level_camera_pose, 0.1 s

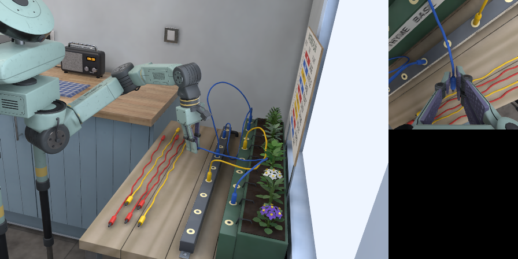R 53 539 1102, 19 98 -2, -73 12 -67, 11. Base. Camera 628, 4 40 92, 100 -10 0
R513635526519598498427512433011 B500500500

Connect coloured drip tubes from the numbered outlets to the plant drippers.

R511629511533594497438519424000
